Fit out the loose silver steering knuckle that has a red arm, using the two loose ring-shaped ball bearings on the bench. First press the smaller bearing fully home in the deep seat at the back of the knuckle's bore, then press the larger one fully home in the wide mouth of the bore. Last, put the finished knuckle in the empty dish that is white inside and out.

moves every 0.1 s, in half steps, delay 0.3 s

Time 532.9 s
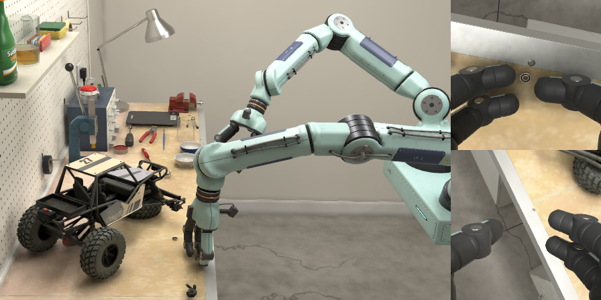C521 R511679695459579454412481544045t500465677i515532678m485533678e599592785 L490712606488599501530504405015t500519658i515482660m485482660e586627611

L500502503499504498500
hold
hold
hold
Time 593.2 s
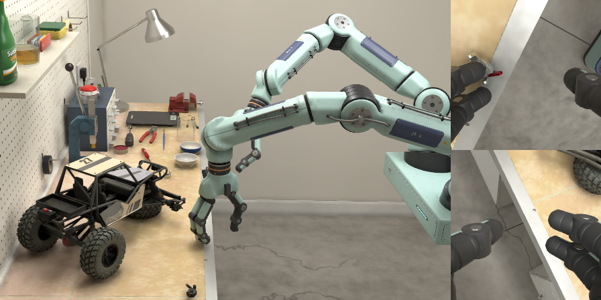C521 R512679695459579454412481544045t500465677i515532678m485533678e599592785 L504705633502600501584498555079t500551677i515449676m485451678e587612628

L515544506i500501504
Li500501505
L512544506i500502505
Li500502505
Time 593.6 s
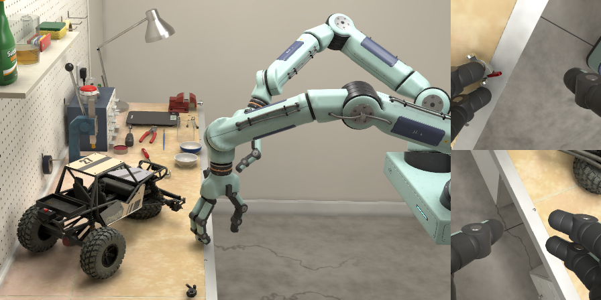C521 R512679695459579454412481544045t500465677i515532678m485533678e599592785 L504705633501600500584499555079t500551677i515448676m485451678e588610628

L515544506
hold
L514544505i500501504
L510536503i500502504
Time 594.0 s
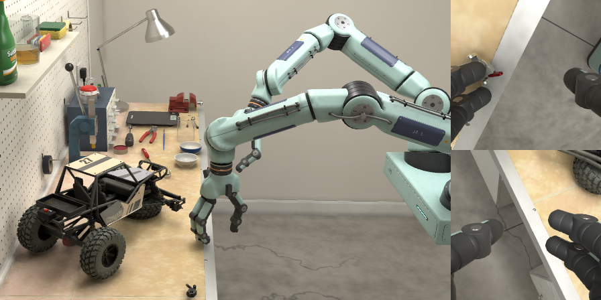C521 R512679695459579454412481544045t500465677i515532678m485533678e599592785 L504705633501600500584499555079t500551677i515450677m485451678e588610628

L507528502
L506520501
L506516501
L506516501
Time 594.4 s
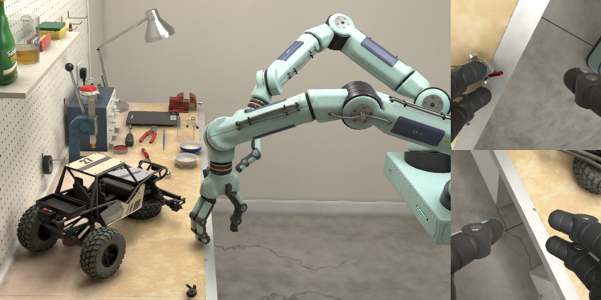C521 R512679695459579454412481544045t500465677i515532678m485533678e599593785 L504705633502600501584498555078t500551677i515451679m485451678e587611628

hold
Li500498501
hold
Li500498500
